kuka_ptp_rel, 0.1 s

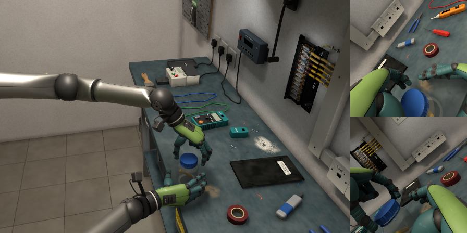R joints 54 11 -79 60 123 28 16, 734 79 63, 48 86 -15, 88 -46 14, 96, tips 15 -12 123, 21 104 125, 4 106 125, -13 107 121, -28 104 102. L joints 74 19 -67 55 61 -59 10, 754 112 103, -1 0 -100, -92 39 1, 72, tips 16 -3 124, 24 -90 126, 6 -90 125, -10 -42 59, -22 -41 53. Camera 554 -650 784, 16 82 -55, 99 -17 3

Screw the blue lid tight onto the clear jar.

R: PTP_REL {A1 -0.02, A2 2.55, A3 -0.05, A4 3.85, A5 2.60, A6 0.68, A7 -2.44}
L: GRIP(81.6)
L: SET_little({little_x 0.0, little_y -1.4, little_z 0.3})
